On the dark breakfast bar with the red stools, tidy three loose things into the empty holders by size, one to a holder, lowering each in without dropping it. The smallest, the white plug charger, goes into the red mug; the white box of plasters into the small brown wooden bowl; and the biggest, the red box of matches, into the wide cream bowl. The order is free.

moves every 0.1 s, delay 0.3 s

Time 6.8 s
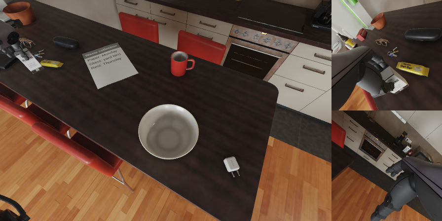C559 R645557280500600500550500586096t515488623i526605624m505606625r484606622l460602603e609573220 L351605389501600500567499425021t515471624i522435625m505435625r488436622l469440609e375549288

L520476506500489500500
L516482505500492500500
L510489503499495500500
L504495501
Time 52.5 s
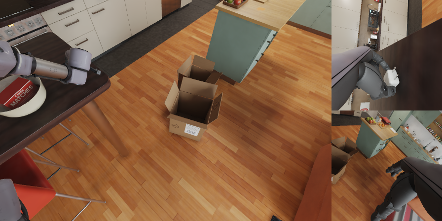C559 R645555281500600500549500587096t515488623i526605624m505606625r484606622l460602603e610571220 L388633390436577499513509401020t515479624i522432625m505456573r489460565l473463559e399547305

Lm500500497l500500498
Lm500500497r500499497l500499498
L500498500500497497500
L498494501501491491500
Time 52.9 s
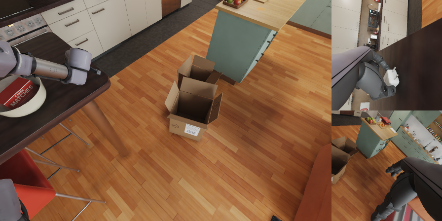C559 R645555281500600500549500587096t515488623i526605624m505606625r484606622l460602603e610571220 L388634391436577499513509401020t515479624i522432625m505456569r489460561l473463556e399547305

L496491502501488488500m500500499l500499499
L495492503502487487500
L495493503502486486500
L494495504503486487500
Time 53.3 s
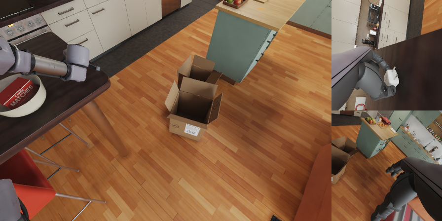C559 R645555281500600500549500587096t515488623i526605624m505606625r484606622l460602603e609571220 L388632391445583493524508403020t515479624i522432625m505456567r488459559l473461554e400545305

L494496505504487488500
L493497504504487488500
L492497504505487488500
L491497504506486488500
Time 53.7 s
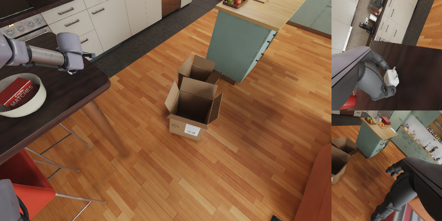C559 R645555281500600500549500587096t515488623i526605624m505606625r484606622l460602603e610572220 L386630392465593488545505411020t515479624i522432625m505456567r488459559l473461554e401544305

L491497504507486488500
L491497504507487489500
L491498504507487489500
L492499504508487489500
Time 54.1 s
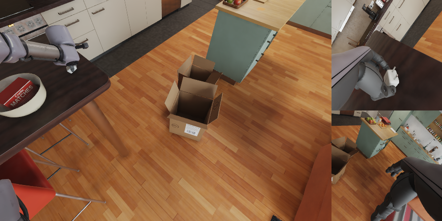C559 R645555281500600500549500587096t515488623i526605624m505606625r484606622l460602603e610571220 L383629394485598491563502422020t515479624i522432625m505456567r488459559l473461554e400544305

L492499504509487490500
L492499504509487491500
L492499503510486491500
L493500502510486491500
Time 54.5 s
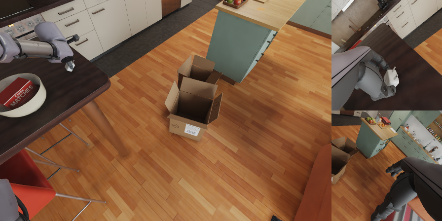C559 R645555281500600500549500587096t515488623i526605624m505606625r484606622l460602603e609571220 L380629396502600501577499436020t515479624i522432625m505456567r488459559l473461554e397545303

L494500502511487492500
L495501502511487492500
L496502501511487492500
L497502500512486493500
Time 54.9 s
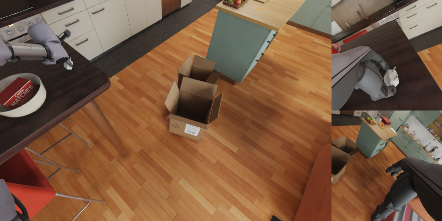C559 R645555281500600500549500587096t515488623i526605624m505606625r484606622l460602603e610571220 L378628398513597518588497453020t515479624i522432625m505456567r488459559l473461554e392546301

L498503499512487494500
L498504499512487495500
L498505498512490495500
L499506498513495495500
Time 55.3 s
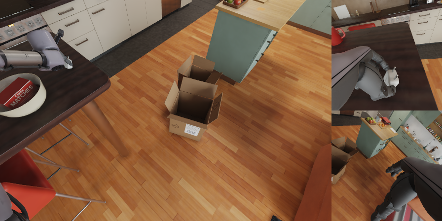C559 R645555281500600500549500587096t515488623i526605624m505606625r484606622l460602603e610571220 L376629399517591538596494471020t515479624i522432625m505456567r488459559l473461554e386549297

L500505499510499496500
L500503499505500498500
hold
hold
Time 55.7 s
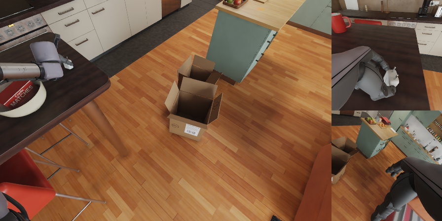C559 R645555281500600500549500587096t515488623i526605624m505606625r484606622l460602603e610571220 L376631399519582554597492479020t515479624i522432625m505456567r488459559l473461554e379554293

hold
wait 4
L499499500499502501500t500497500i500503500
L499499501497504502500t500501500i500501500
L499499502495508504500i500499500
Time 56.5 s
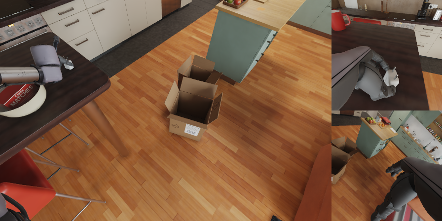C559 R645555281500600500549500587096t515488623i526605624m505606625r484606622l460602603e610571220 L376631399519581555597491479020t515479624i522432625m505456567r488459559l473461554e379555293

L500498502493511507500
L500494502492513508500t500501500i500499500
L500490502491514508500i500499500
L500488502491514508500t500502500i500498500
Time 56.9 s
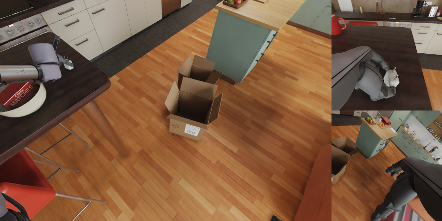C559 R645555281500600500549500587096t515488623i526605624m505606625r484606622l460602603e609571220 L376631399520586547595496469022t515480624i522431626m505456567r488459559l473461554e379554293

L500488502491514508500i500497500m500500501r500500501l500500501
L500488502491513508500t501500500i500496500m500500504r500501503l500501503
L499489502492513507500t500499500m500500505r500501505l500501504
L498493503492514508500m500500505r500501505l500501504
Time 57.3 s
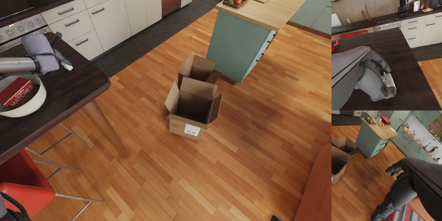C559 R645555281500600500549500587096t515488623i526605624m505606625r484606622l460602603e610571220 L376626399517593531586501449025t515482624i523429626m505456567r488459559l473461554e381551294

L498497502491514508500
L498499502491513508500m500500502
L498499502491513508500r500500501l500500501
L498500502491514508500m500500501
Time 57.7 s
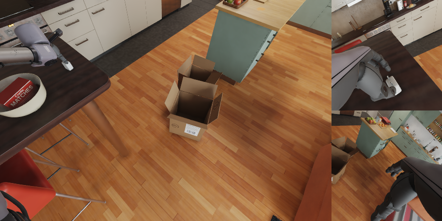C559 R645555281500600500549500587096t515488623i526605624m505606625r484606622l460602603e610571220 L375624399511598516574503433025t515481624i523426626m505457573r489460565l473462559e385548296

L498499502492513508500
L499500501495508505500
hold
hold
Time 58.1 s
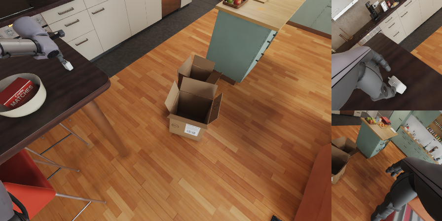C559 R645555281500600500549500587096t515488623i526605624m505606625r484606622l460602603e609572220 L373623400502600502559501419025t515481624i523426626m505457574r489460566l473462560e392546301

hold
Lt500497500i499504500
L499499500t500494500i499507500
Lt500491500i499510500
Lt500489500i499508500
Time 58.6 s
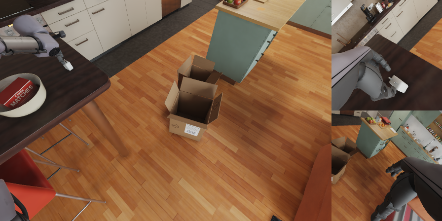C559 R645555281500600500549500587096t515488623i526605624m505606625r484606622l460602603e610571220 L373623400500600500557500418024t515480624i523427626m505457574r489460566l473462560e393546301

Lt500491500i499506499
Lt500497500i499505499
Lt500498500i500503500
Li500504499
